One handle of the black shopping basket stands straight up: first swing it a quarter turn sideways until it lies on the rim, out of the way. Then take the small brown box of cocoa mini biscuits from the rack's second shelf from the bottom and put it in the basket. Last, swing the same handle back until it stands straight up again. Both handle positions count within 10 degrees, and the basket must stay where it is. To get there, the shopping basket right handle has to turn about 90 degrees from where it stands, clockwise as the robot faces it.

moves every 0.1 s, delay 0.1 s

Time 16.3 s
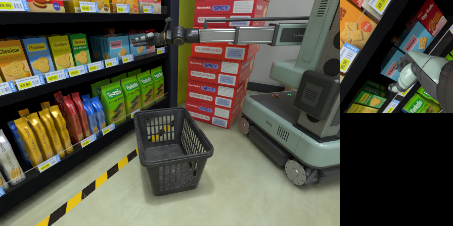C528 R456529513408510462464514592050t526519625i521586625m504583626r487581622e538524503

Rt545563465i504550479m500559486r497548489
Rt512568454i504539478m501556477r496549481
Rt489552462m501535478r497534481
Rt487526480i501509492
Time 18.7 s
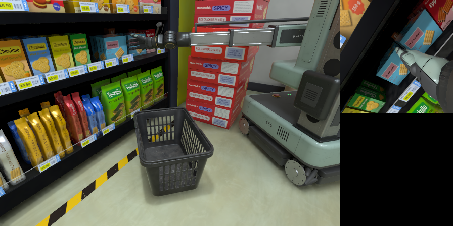C528 R444535514408510461463513592030t556604574i527643597m504654601r483645597e527528505

Rm500499502
hold
hold
Rm500500501
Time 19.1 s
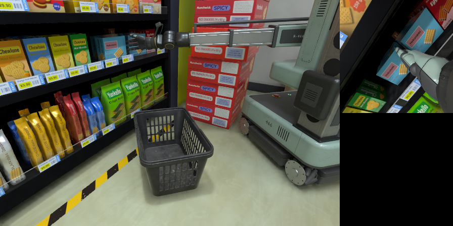C528 R444535513408510461463513592029t556604574i527643597m504653602r483645597e526528504

Rm500500499
R501499501
R501500502m500497503
Rm500502498
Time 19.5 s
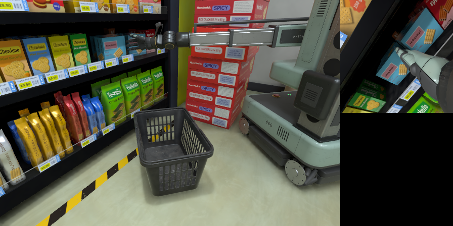C528 R444535514408510461463513592028t556604574i527643597m504651606r483645597e526528505

Rm500503496
Rm500504494
Rm500501498
Rm500501499
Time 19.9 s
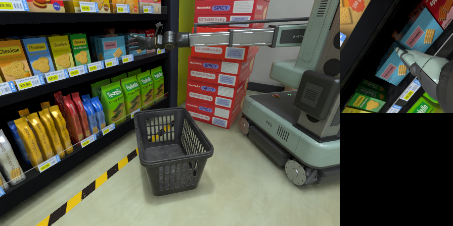C528 R444535514408510461463513592028t556604574i527643597m504651605r483645597e526528505

Rm500501499
R501498502m500501499
R501498505m500501498
R497498511500501500500m500501498
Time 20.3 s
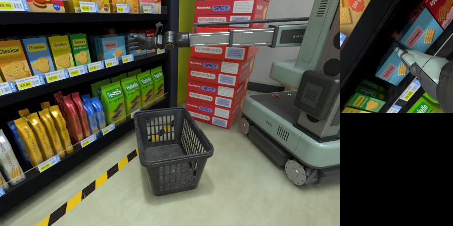C528 R444535514408510461463513592028t556604574i527643597m504651605r483645597e526528505

R491499516500502500500m500501499
R483500520500503500500m500501499
R477501522500503500500
R474502522500503500500m500503497
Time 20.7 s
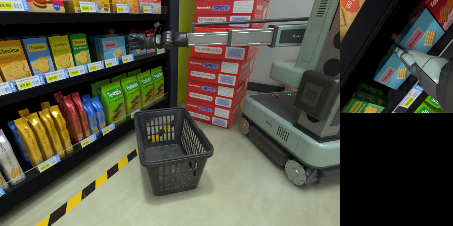C528 R440535519408510463465513593028t556604574i527643597m504651605r483645597e522529509

R473502522m500501498
R475502520500502501500
R477501518
R482501515m500501499
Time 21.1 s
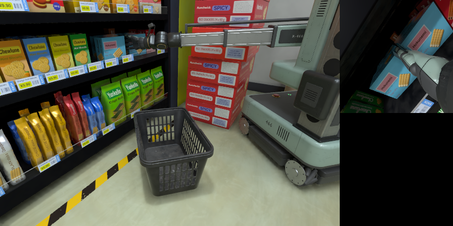C528 R432536526407510465467513593027t556604574i527643597m504649607r483645597e514530513

R486500511i500501499m500501499
R492500508
R497499507500501500500m500503497
R502499508500502500500
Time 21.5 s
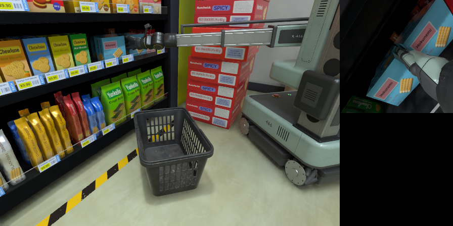C528 R429536529407510466467513594028t556604574i527644596m504650606r483645597e510530516

R504499510500503500500m500503496
R506498511500503500500m500503496
R506499513500503500500m500504495r499500500
R506499512500503500500m500501498
